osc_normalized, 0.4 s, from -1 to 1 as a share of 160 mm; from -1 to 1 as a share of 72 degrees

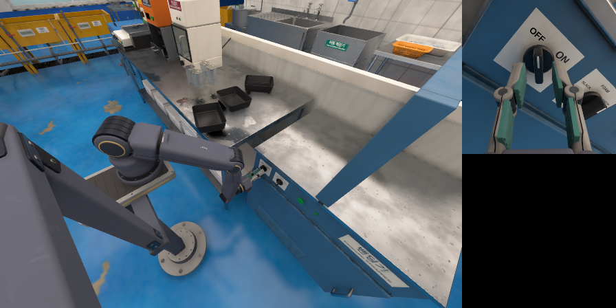R 566 -131 695, 100 0 0, -1 -71 71, 29. Camera 158 -400 1402, 40 50 -77, 79 -62 0

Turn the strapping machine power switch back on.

[0.081, 0.004, 0.001, -0.002, 0.001, 0.001, 1.00]
